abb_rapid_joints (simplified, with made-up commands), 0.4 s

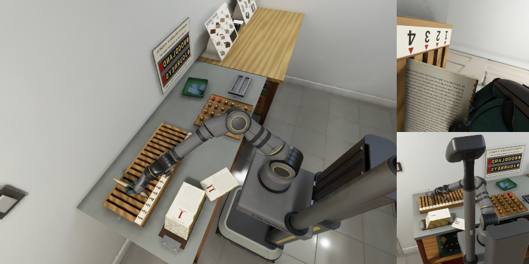R joints 7 52 46 86 112 6 140, 613 327 109, 81 15 -56, -15 99 5, 0, tips 12 32 104, 17 45 105, 3 45 105. Torso joints 574. Base. Camera 201 447 887, 28 -52 -81, -90 -43 -4
MoveAbsJ [7.4,52.5,46.0,86.0,112.3,6.4,139.8], v10, fine, tool0;
g_MoveTo 0.3;
Set_thumb [12.1,31.9,103.7];
Set_index [17.3,44.6,105.2];
Set_middle [2.7,44.9,105.0];
Set_torso [573.7];
Set_base [0.0,0.0,0.0];

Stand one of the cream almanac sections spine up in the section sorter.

MoveAbsJ [6.6,51.2,44.4,86.5,113.6,7.3,139.9], v20, fine, tool0;
g_MoveTo 0.0;
Set_thumb [12.6,35.9,102.7];
Set_index [17.2,42.1,104.7];
Set_middle [3.2,43.4,104.5];
Set_base [0.0,-0.1,0.0];
